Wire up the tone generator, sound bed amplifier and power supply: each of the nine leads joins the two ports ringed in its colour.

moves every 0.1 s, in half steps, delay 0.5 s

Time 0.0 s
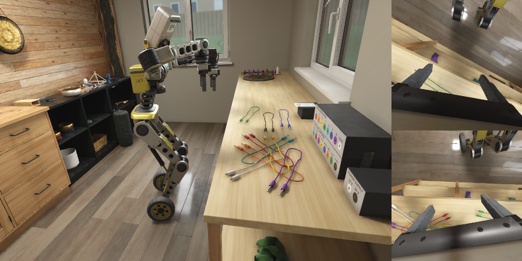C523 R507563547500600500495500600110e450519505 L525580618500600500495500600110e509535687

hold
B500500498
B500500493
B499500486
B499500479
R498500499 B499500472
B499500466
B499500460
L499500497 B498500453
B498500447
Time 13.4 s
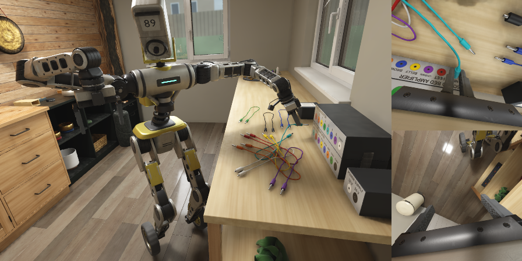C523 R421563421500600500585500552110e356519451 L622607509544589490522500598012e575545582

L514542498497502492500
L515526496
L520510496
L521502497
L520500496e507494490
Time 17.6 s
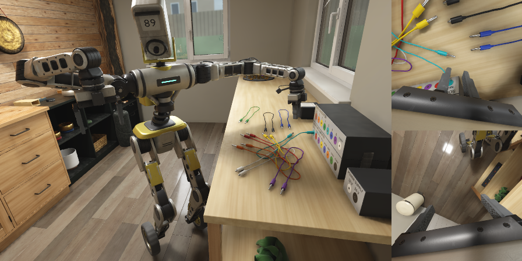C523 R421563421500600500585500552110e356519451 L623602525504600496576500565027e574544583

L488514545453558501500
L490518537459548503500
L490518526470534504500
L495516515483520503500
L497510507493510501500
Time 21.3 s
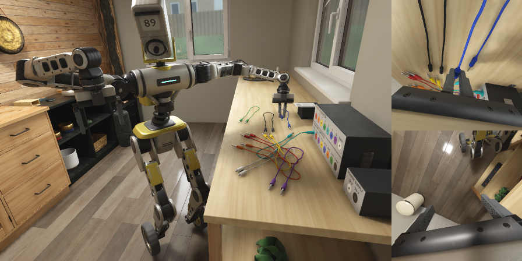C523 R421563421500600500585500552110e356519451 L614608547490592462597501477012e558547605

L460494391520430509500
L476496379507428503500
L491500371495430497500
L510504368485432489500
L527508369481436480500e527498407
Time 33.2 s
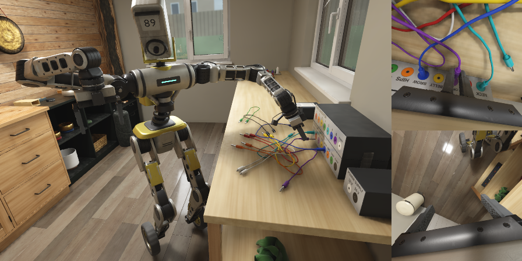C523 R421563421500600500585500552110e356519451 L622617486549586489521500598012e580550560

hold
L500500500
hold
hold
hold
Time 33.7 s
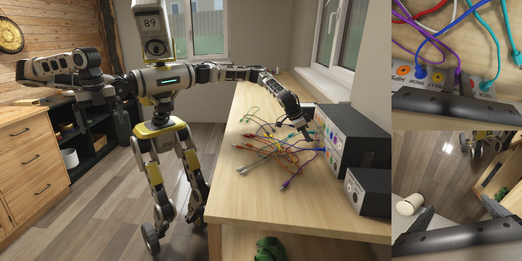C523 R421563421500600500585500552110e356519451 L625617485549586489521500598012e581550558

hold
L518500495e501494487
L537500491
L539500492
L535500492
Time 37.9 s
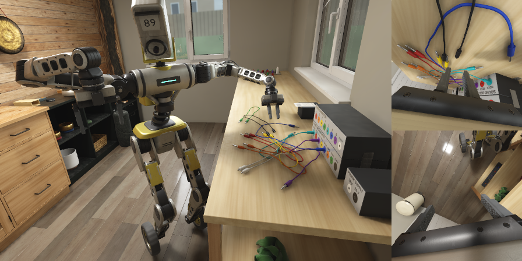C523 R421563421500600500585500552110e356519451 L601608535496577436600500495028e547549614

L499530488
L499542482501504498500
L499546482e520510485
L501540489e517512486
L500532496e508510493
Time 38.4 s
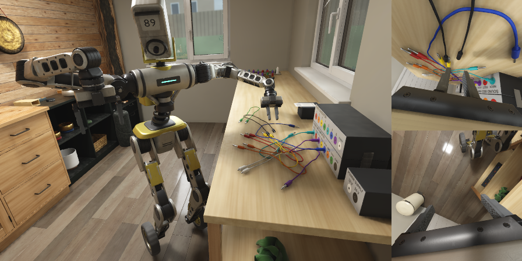C523 R421563421500600500585500552110e356519451 L600609536494573432600500491028e546551614

L500524500502500501500
L500516500
L500508500
hold
hold
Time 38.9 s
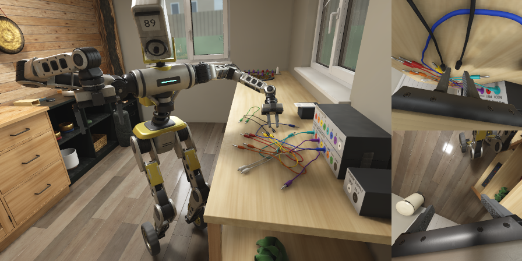C523 R421563421500600500585500552110e356519451 L600619532492573432599500489028e551553611

L500500500500500500471
hold
hold
hold
L500496500
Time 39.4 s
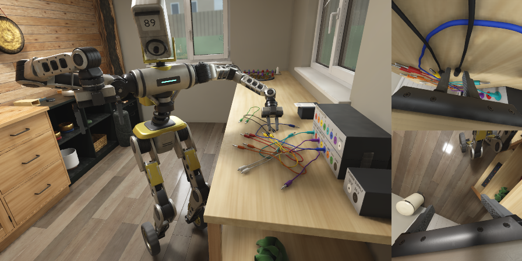C523 R421563421500600500585500552110e356519451 L600623532492574433599500489028e552554610

L499484502
L501468503
L501452503503498499500
L502444490512492499500
L504448471524484500500
L506460450539478501500
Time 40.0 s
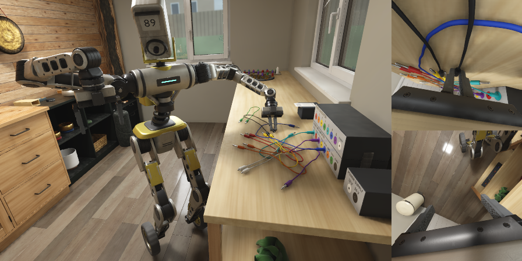C523 R421563421500600500585500552110e356519451 L600622532492574433599500489012e551554611

L504476434549470503500
L503486422553464505500
L503486411556458508500
L504486401556454513500
L504486392544452514500
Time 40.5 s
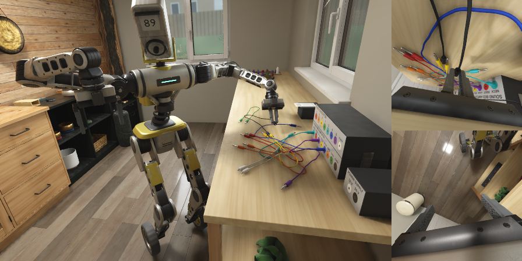C523 R421563421500600500585500552110e356519451 L601610529498582443600501497012e554546609

L501488384530450512500
L500490377515450507500
L500494370502450501500
L503498369491450491500
L507502371483450484500e492500404
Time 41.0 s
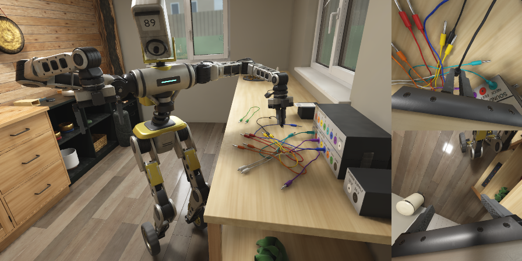C523 R421563421500600500585500552110e356519451 L601605505503599490594501533012e578545574

L511504371475452469500e487500423
L517504373468454454500e485498427
L519508379468456446500
L521506387471458443500
L521508406479466451500
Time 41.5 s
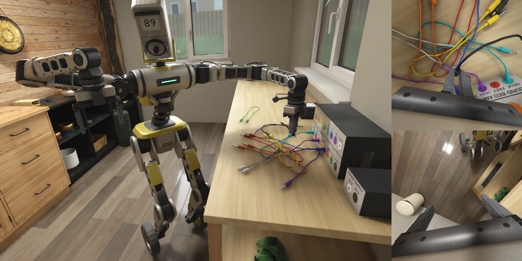C523 R421563421500600500585500552110e356519451 L602603471504600497568500573012e580546540

L522508429485476460500
L519510458491486476500
L514508480497496488500
hold
hold
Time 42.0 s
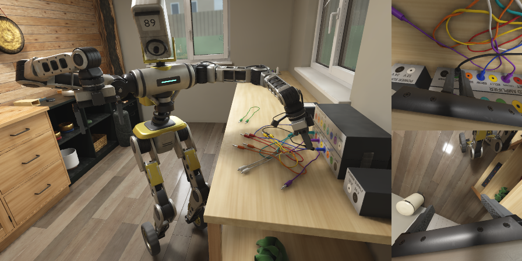C523 R421563421500600500585500552110e356519451 L606605439550585484532499595012e572548517

hold
hold
L507518499498500499500
L512538497499498497500
L515546496500500496500
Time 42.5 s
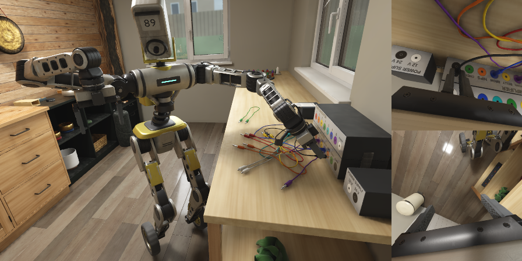C523 R421563421500600500585500552110e356519451 L610607431564576485523500597012e568551510

L515542496
L517526497499500497500
L520510496
L522500495
L520500494
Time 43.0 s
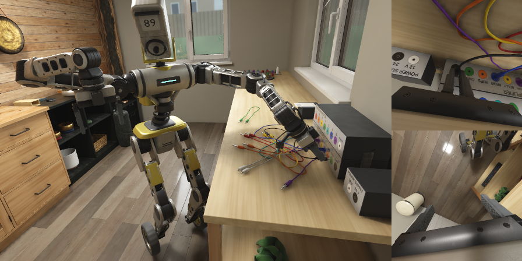C523 R421563421500600500585500552110e356519451 L611611431564575485523500597012e567553509

L513500495
hold
hold
L515500496
L525500494
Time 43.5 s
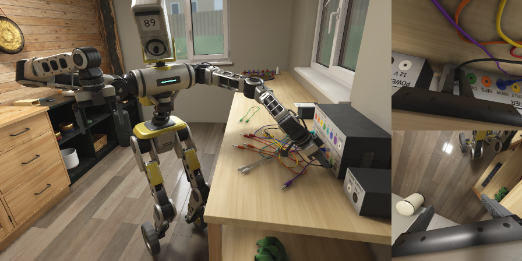C523 R421563421500600500585500552110e356519451 L616616429566574485523500597012e564557505

hold
L515500496
hold
hold
L505500498496500498500
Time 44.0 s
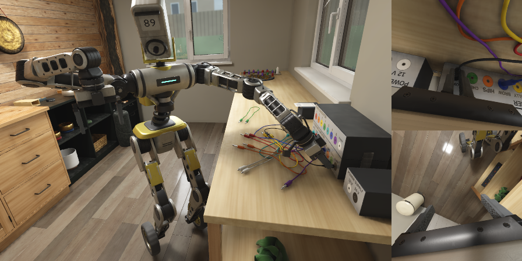C523 R420563422500600500585500552110e356519451 L618617429565574486522499598012e561558503

L497500501498500499500
hold
L497500501
hold
L497500501499498502500
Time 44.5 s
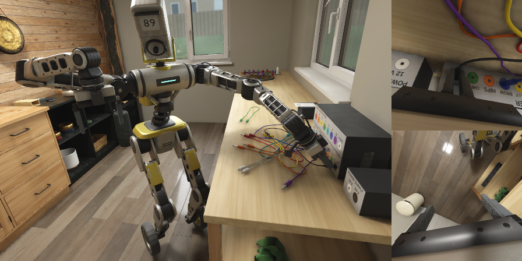C523 R420563421500600500585500552110e356519451 L619617429565575486522500598012e561558503

hold
L497500501500500500512
hold
hold
hold
L498498499
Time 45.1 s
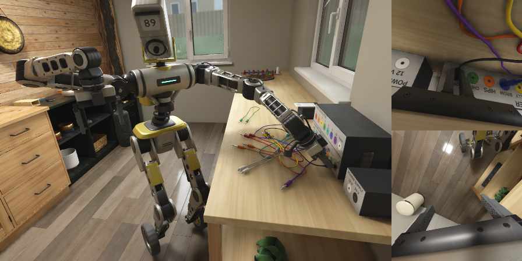C523 R421563421500600500585500552110e356519451 L619617429565574485522500598012e562558504

L493490501
L488480503e513480506
L480466510501496503500
L468456521501492503500
L453454540501482503500
L442460564500470504500
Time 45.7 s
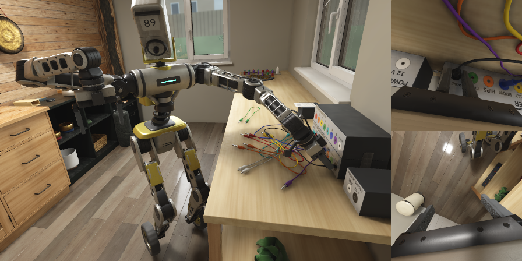C523 R421563421500600500585500552110e356519451 L618616429565574485522500598024e563557505

L432470585499456506500
L424480602500446509500e521486532
L427486612500440509500e520490538
L432490618500434509500e519498540
L440496624498428510500e520492542
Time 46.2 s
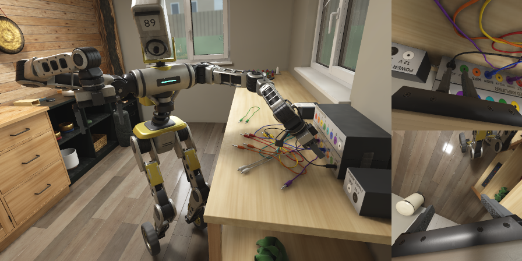C523 R421563421500600500585500552110e356519451 L609606436565576492512500599024e568551510

L450498627498424510500e522472552
L467504630495420511500e524474566
L483510627493418510500e523494583
L506518622491416509500e519510592
L520520609490420507500
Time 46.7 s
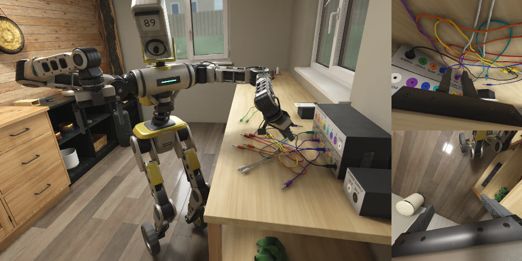C523 R421563421500600500585500552110e356519451 L590601464555580523461501592024e574548521

L523522583494438504500
L519520555495458502500
L517520539496468500500e498532539
L513518528497476501500e495554531
L510516520499484502500e492558523
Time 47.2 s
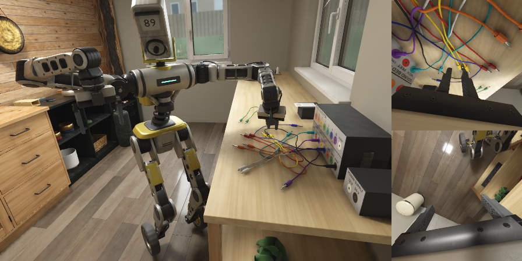C523 R421563421500600500585500552110e356519451 L586604498521586546409501541024e580544541

L506510511500490500500e493538515
L502504505
hold
hold
L506514507500502515493
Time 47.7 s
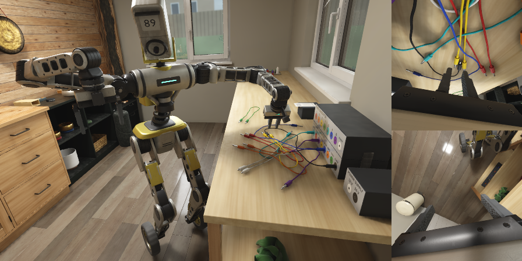C523 R421563421500600500585500552110e356519451 L591609511503589546400500507024e581552556

L509528513502502529500
L512534517501502536500
L509534515502502534500
L502534510501500522500
L494534504
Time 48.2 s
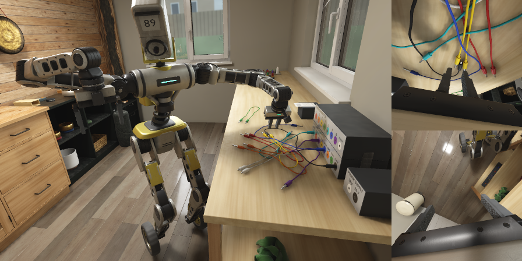C523 R421563421500600500585500552110e356519451 L591610512501589546400499505023e580556558

L493526501
L496514500
L500506500
L504502500
L512502499
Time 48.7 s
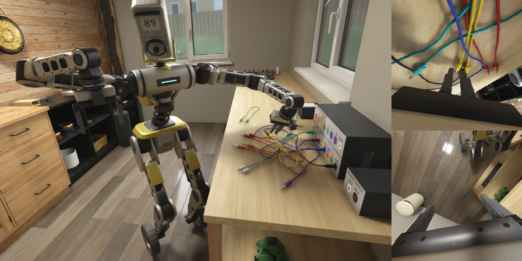C523 R421563421500600500585500552110e356519451 L593619515478585548404472505017e579560556

L516500499501500498500
L514502498500500485500
L506504496498500471500
L500506496497500463500
L500506496499500464500
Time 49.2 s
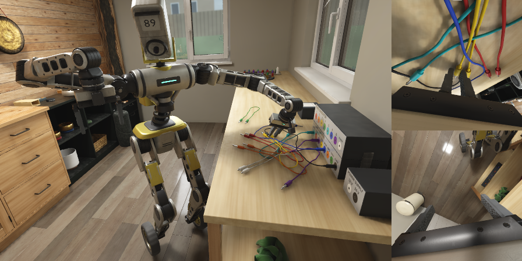C523 R421563421500600500585500552110e356519451 L593622515478585548404472505017e579561555

L500504496499500478500
hold
hold
hold
hold
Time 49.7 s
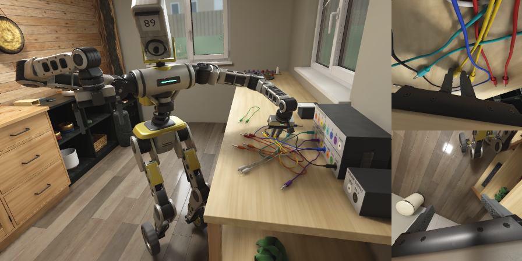C523 R421563421500600500585500552110e356519451 L595623514497588547400494505017e579560557

L500500500500500500483
hold
hold
hold
hold
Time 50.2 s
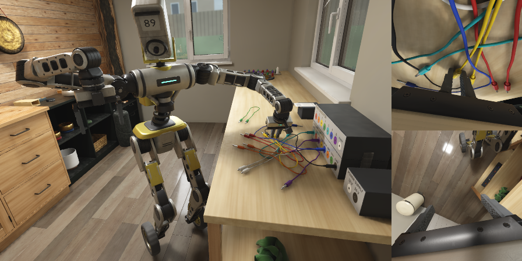C523 R421563421500600500585500552110e356519451 L595624514503588547400500505017e579560558

hold
L500488500
L499474497500502500500
L502456492500504500500
L505442485502510501500
L512440475503528499500
L517448464504546500500
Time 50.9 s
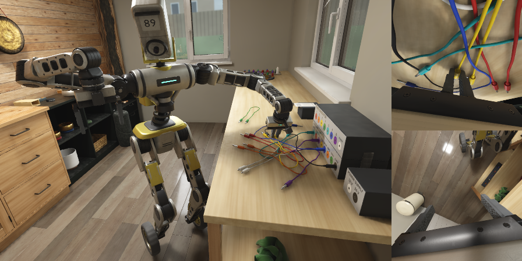C523 R421563421500600500585500552110e356519451 L595623514503588547400500505012e579560558

L525462456505564498500e504484473
L531474448506578496500e503484475
L533482443506586496500e502488481
L531488437504588495500e502490492
L531492437503586495500e502490501
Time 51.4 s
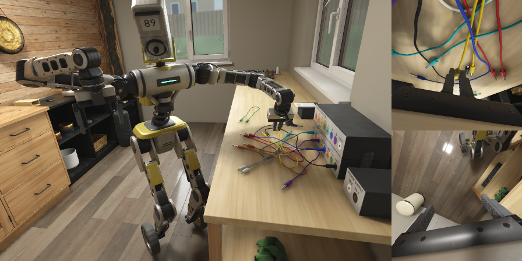C523 R421563421500600500585500552110e356519451 L596612511508588547401500516012e580558556

L529496436503586495500
L529502436503586495500
L527506437501582494500
L525510446501570494500
L524512458500554496500
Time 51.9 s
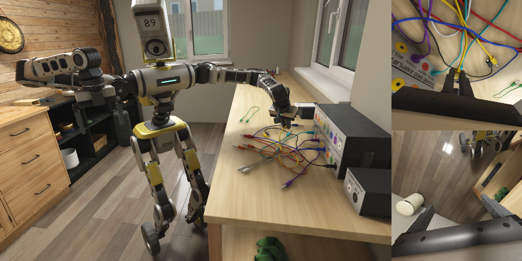C523 R421563421500600500585500552110e356519451 L604604496541585533436500577012e580554550

L521512474499532497500
L515510487498516499500
L509506495500506500500
hold
hold
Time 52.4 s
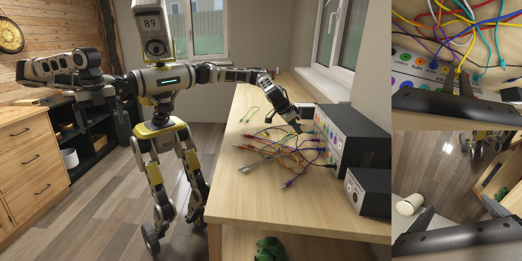C523 R421563421500600500585500552110e356519451 L612605478557582493512500599012e580553554

hold
L506518496
L513538495
L515548496e499508488
L514544498499500502500
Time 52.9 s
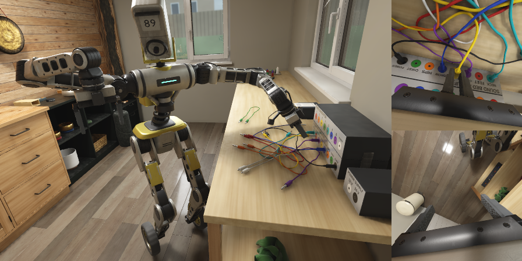C523 R421563421500600500585500552110e356519451 L615607476557581487523500597012e580554555

L517526497
L520512496
L520502496
L517500497
L510498498
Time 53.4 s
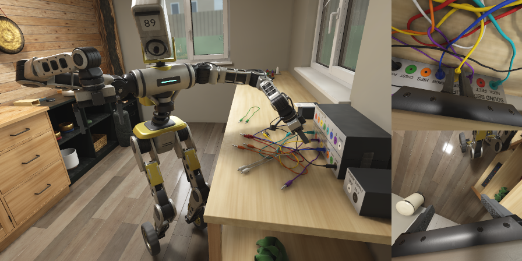C523 R421563421500600500585500552110e356519451 L618615475557581487523500597012e580555553

hold
L502498496
hold
L503498497
L519498493
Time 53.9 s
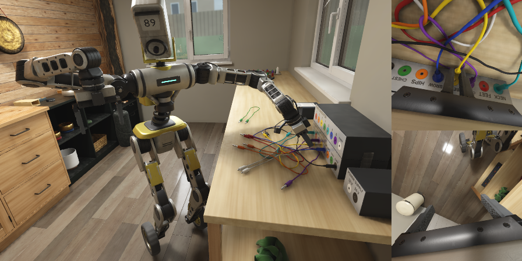C523 R421563421500600500585500552110e356519451 L622618474556582487523500597012e580557551

L533498491
L537498491
L533498491
L526498492499500497500
L513498495
